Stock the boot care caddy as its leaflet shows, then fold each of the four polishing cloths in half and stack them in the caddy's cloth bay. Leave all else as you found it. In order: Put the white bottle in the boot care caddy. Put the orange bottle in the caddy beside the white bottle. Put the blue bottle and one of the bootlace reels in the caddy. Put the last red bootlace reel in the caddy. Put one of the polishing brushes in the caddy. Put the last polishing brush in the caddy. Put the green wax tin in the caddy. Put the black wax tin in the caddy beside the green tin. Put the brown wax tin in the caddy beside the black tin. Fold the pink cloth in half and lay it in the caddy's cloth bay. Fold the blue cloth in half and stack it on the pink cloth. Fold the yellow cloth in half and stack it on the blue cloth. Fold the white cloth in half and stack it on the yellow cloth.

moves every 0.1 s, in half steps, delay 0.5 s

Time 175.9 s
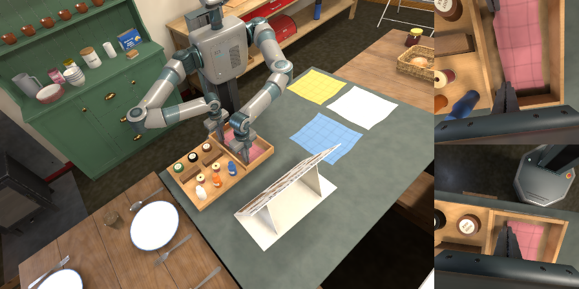C549 R463742466500600500579500561002e381668449 L493742427500600500579500561003e547669493

R500500502500500500505 L500498502498500500505
R500500502498500500505 L500498502498500500511
L501498504
hold
hold
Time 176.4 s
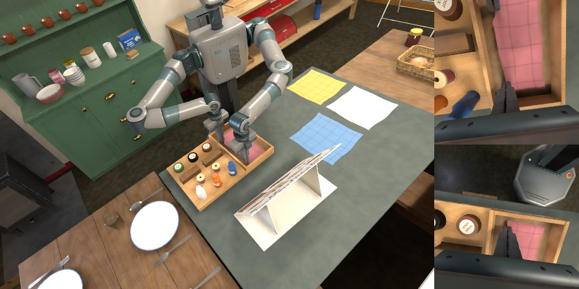C549 R463743466500600500579500561008e381668449 L493743427500600500579500561003e546669493

hold
hold
hold
hold
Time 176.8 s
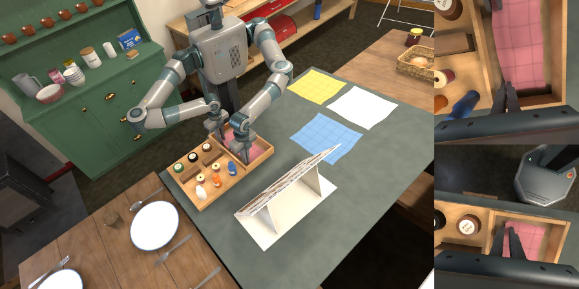C549 R463743466500600500579500561013e381668449 L493743427500600500579500561005e547669494

R501496504500500500509 L500496502500500500508
hold
R501486504 L500488502
R500474502 L501474504
R503454503500500500503e502472500 L503454505500500500504e502470500
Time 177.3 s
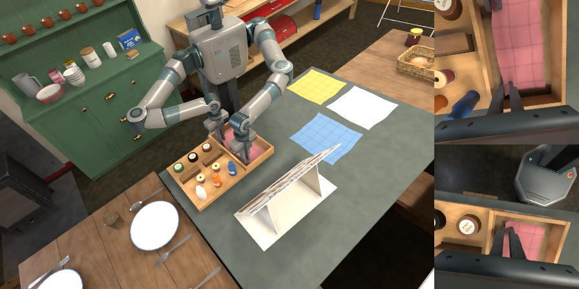C549 R463743466500600500579500561013e381668449 L493743427500600500579500561014e547669494

R508436506 L508434508
R513418511500500500503 L513416511500500500503
R518404516 L518404516
R519406518 L521406518
